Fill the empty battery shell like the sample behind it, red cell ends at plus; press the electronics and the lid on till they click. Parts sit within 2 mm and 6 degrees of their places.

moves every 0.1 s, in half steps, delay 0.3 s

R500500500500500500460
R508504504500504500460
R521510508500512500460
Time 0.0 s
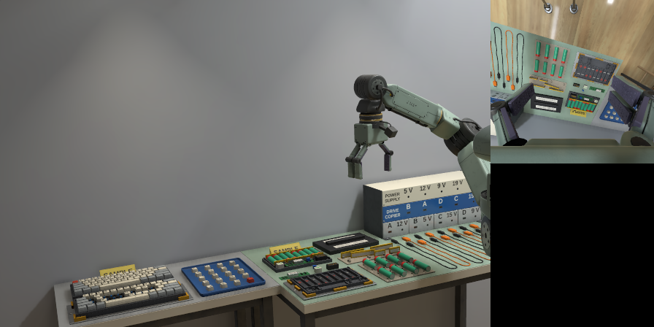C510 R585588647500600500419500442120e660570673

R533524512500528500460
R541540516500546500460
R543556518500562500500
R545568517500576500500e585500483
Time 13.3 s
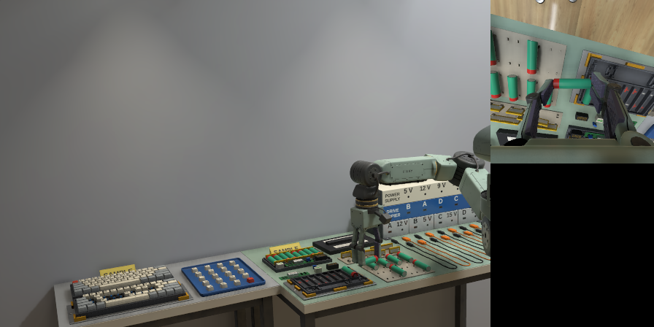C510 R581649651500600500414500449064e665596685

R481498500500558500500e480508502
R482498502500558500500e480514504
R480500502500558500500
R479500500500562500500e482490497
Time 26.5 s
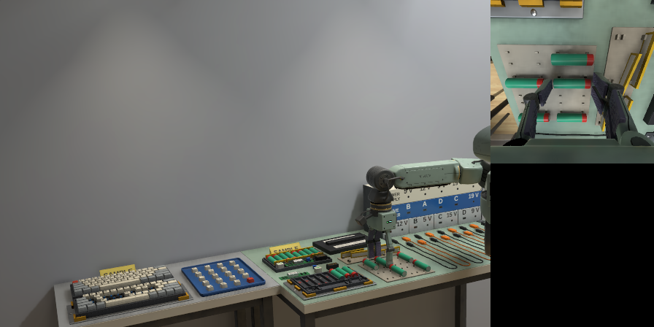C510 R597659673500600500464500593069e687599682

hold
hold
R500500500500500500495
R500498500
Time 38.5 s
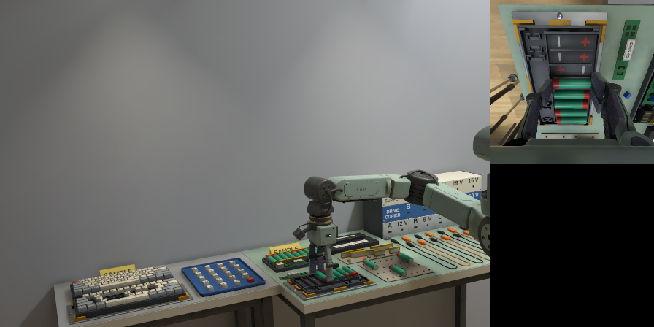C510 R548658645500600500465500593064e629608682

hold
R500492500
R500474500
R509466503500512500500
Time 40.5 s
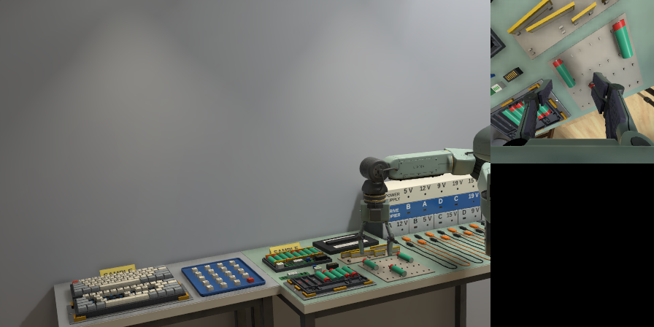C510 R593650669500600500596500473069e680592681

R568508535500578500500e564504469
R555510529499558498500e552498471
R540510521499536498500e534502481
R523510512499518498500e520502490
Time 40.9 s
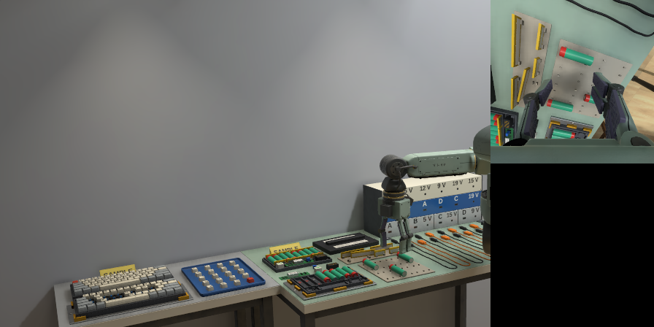C510 R609651677499600500556500417069e698592675

R510510505
R503508501
hold
hold
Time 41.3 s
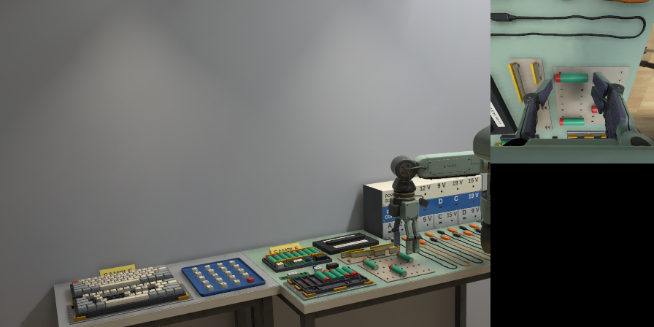C510 R617653681500600499535499406069e706592670

hold
R500508500
R498514501502498499500
R498516501
R500516500
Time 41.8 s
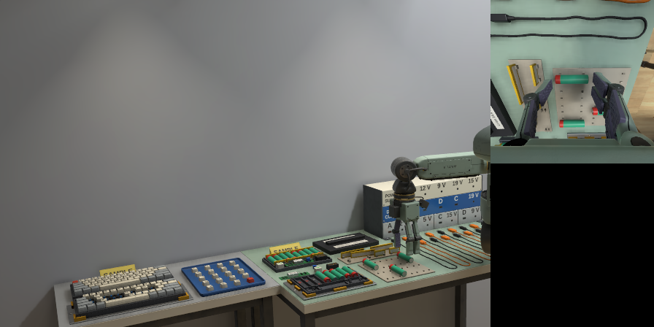C510 R617654681500600499535499406069e706592670

R500514500
R500512500
R500508500
R500504500501500502491
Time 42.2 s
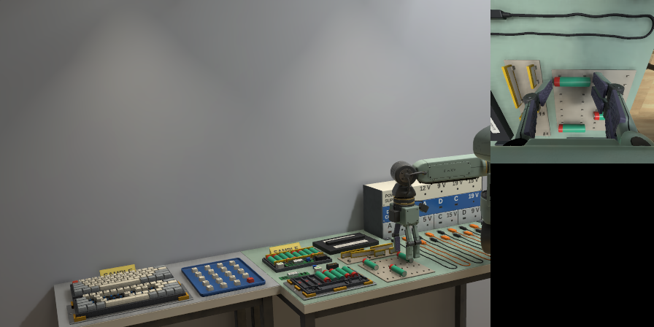C510 R617658681500600500536500407069e706594671

hold
hold
hold
hold
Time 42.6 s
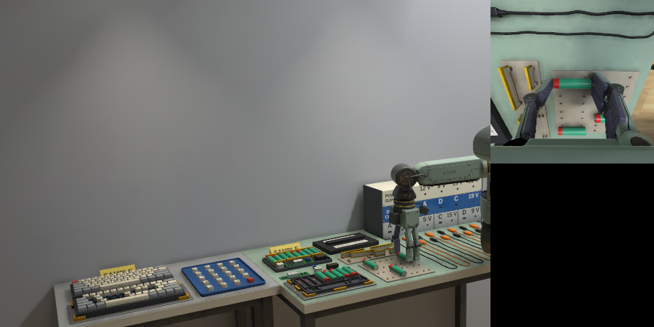C510 R617659681500600500536501407068e706594671

R501500502500500500495
R501498502
R500486500
R499474498499496498500
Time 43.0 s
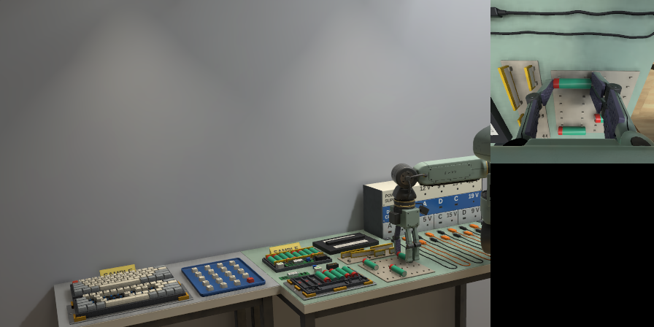C510 R617659681500600500536501407064e707594671

R489470493499484498500
R473474488500466500500
R455480479500444500500
R442482470500424500500
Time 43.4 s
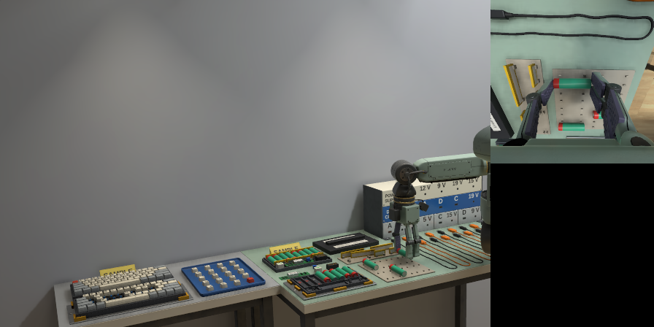C510 R616655681500600500538500408064e706593671

R435486466500412500500e435522540
R430490466500408500500
R428494464498406501500
R430494464498408501500
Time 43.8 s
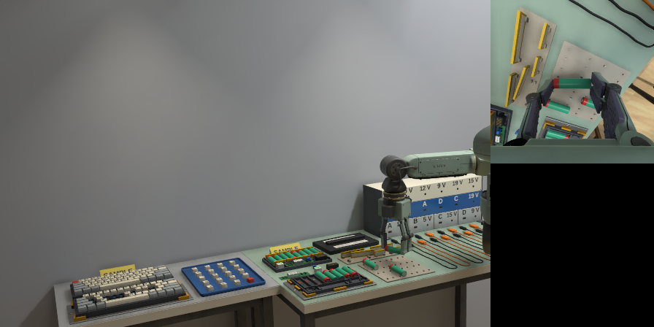C510 R606651676500600500575500434064e698593675

R430494464501406502500
R428496464501406502500
R428498464500406500500
R425498463500406500500e410526514
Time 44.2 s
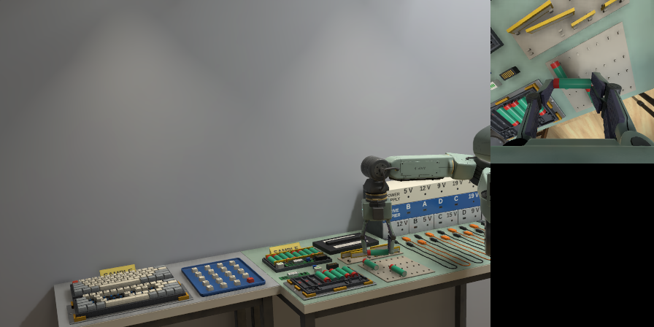C510 R589649667500600500600500507064e677598684

R427498462501410502500
R430500464501410502500
R427500462500406500500e416502493
R425502463500408500500e420486486
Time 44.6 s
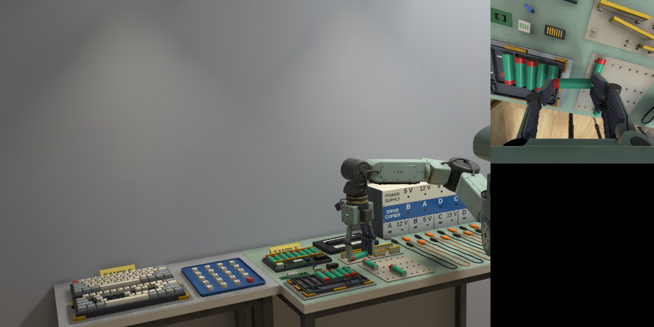C510 R575649660501600500578500563064e662601687

R423502462501410502500e423488483
R427502462499414503500
R432504465499426503500
R440506469501438502500
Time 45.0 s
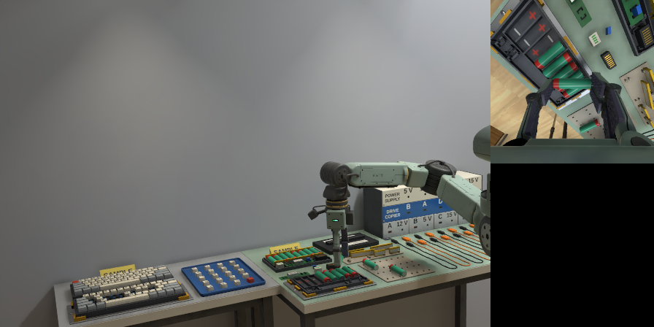C510 R559649652501600500520500598064e644602685

R458508480501462502500
R472510486500480500500
R486510494
R495510497
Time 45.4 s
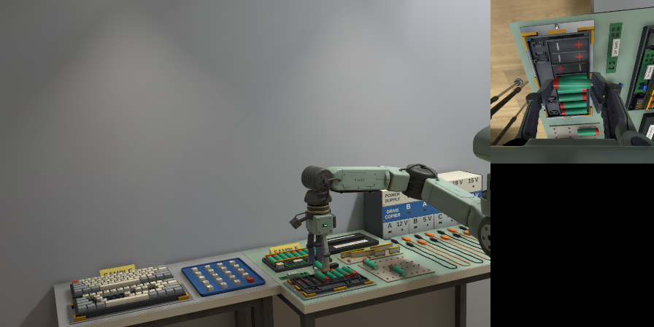C510 R544650644500600500467500595064e626604680

hold
hold
hold
R500506500
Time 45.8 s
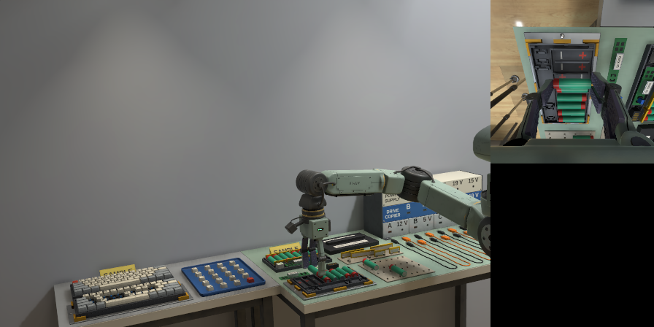C510 R543652643500600500465500593064e624604679

R500514500
R501520502
R501518502
R500514500
R499512498
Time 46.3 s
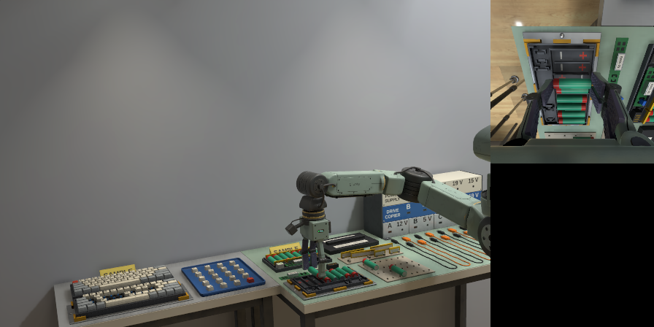C510 R543654643500600500465500594064e624605680

R499508498
R501504497
hold
R500500500
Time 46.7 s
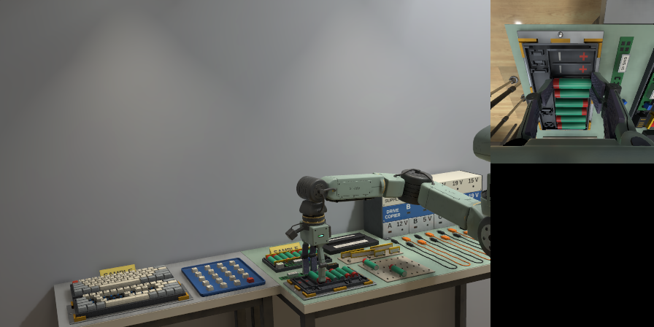C510 R543657643500600500465500594064e624607680

hold
R500500500500498500500
hold
hold
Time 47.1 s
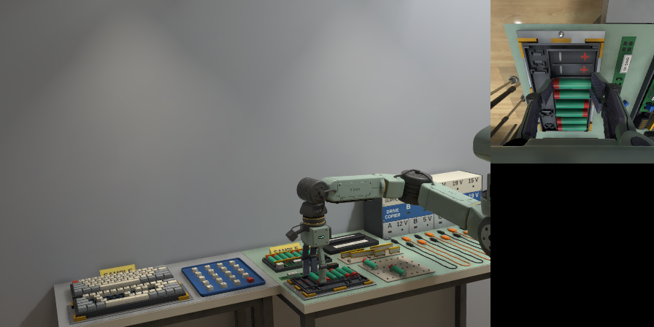C510 R543658643500600500465500594064e624607680

R500500500500500500510
R500500500500500500505
hold
hold
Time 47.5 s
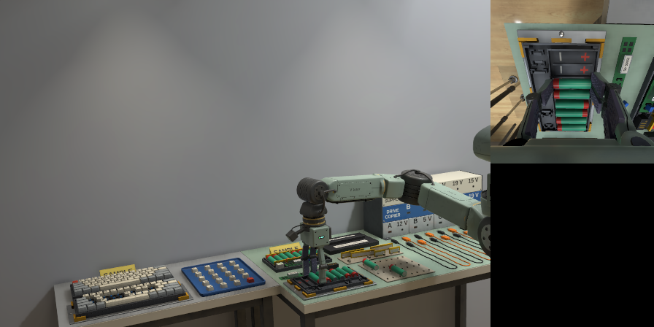C510 R543658643500600500464500593064e624607680

R500496500
R500482500
R503468503
R526468515
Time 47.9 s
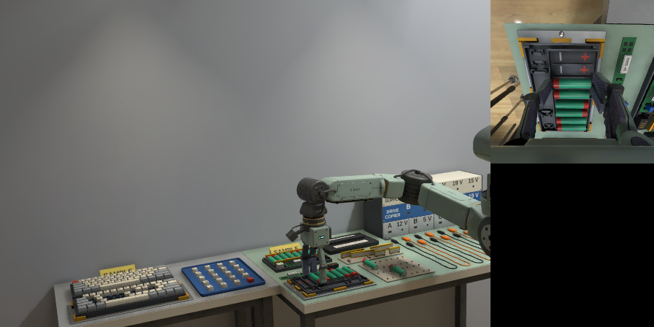C510 R543657643500600500464500593069e624607680

R552474532
R583482549
R604490562
R616496568e635484522
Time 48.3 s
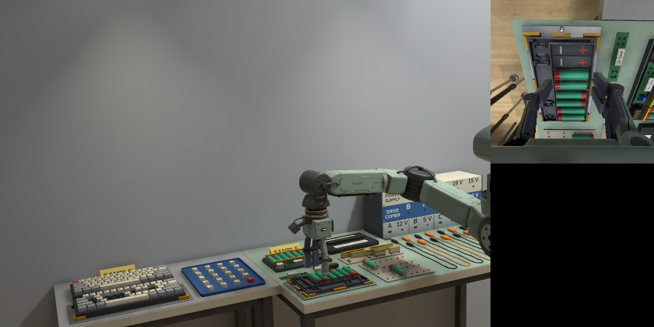C510 R546652645500600500464500593069e626605681

R614502567e636484511
R608506562
R590508553
R565512540
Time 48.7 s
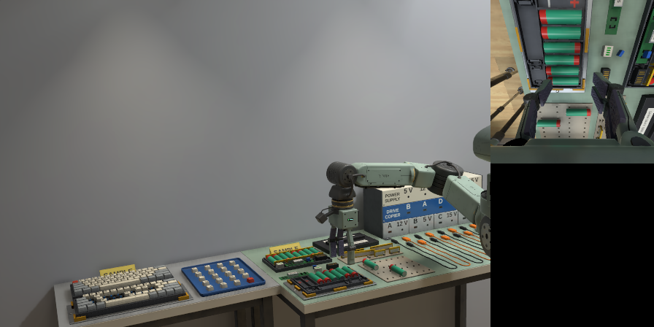C510 R572650660499600500464499593069e657602687

R544514526
R519514513
R506512505
hold
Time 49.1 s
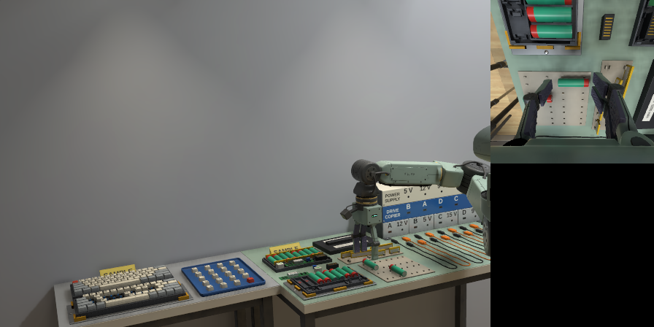C510 R587652669500600500464500593069e674605686

R499502498
hold
hold
R500506500
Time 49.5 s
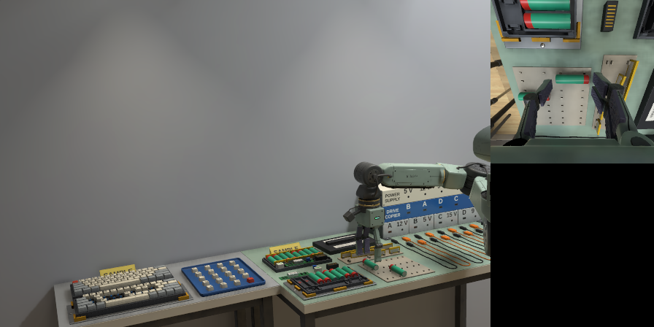C510 R587654670500600500464500593069e675606686

R500514500
R500518500
R500516500500502500500
R500514500
R500510500
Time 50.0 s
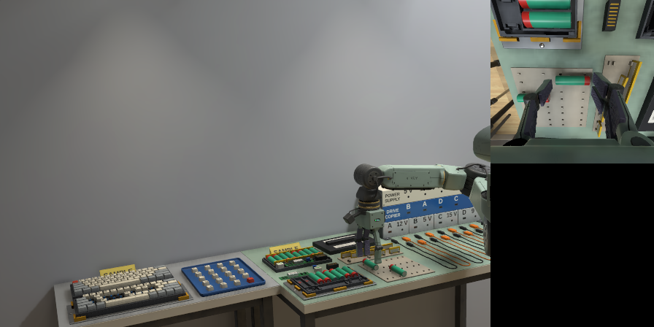C510 R587656670500600500464500593069e675607686

R500506500
R500504500501500502491
hold
hold
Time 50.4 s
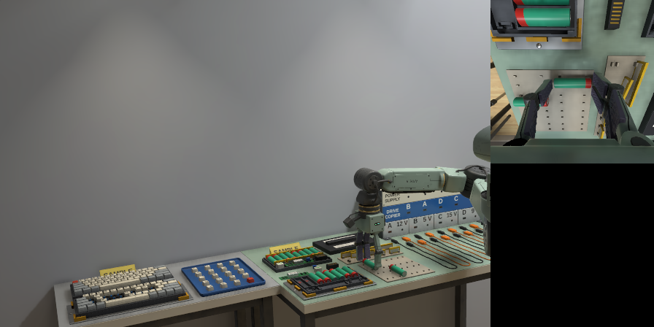C510 R587659670500600500465500594069e675608687

hold
hold
R500500500499500498495
R500498500
